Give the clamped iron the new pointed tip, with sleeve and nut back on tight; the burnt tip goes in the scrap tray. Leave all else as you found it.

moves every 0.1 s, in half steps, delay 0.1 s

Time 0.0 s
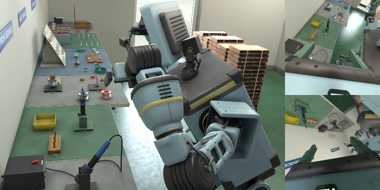C521 R500577616474556421593492464110e542614680 L490580485475558577594495535110e534605402

hold
B500499500
B500497500
B501493501
B502489502
B502485502
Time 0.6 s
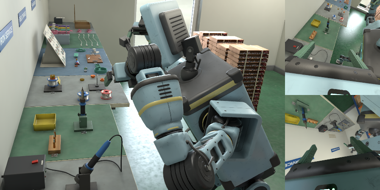C521 R499577618474556422593493464110e540614683 L489580486474558577594495535110e533605404

B502482502
B502479503
B503476503
B503474504
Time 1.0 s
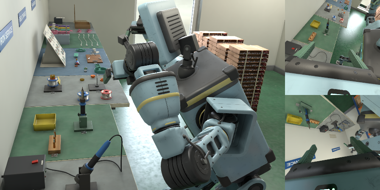C521 R496577627475556421593493465110e537614691 L487580495474558577593495536110e532605412

B504471504
B504469504
B504467504
B504465505
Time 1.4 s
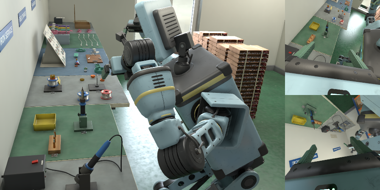C521 R492577637476556421594492466110e532614704 L485580505473558577593495537110e530605425

B505464505
B505463505
B505462505
B504461505
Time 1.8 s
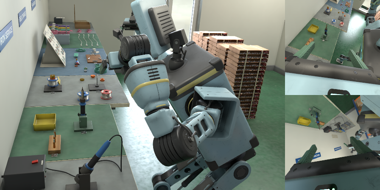C521 R486577651477556421594492467110e525614718 L481580519472558576592495538110e528605440

B505461505
B505461505
B505462505
B504463505
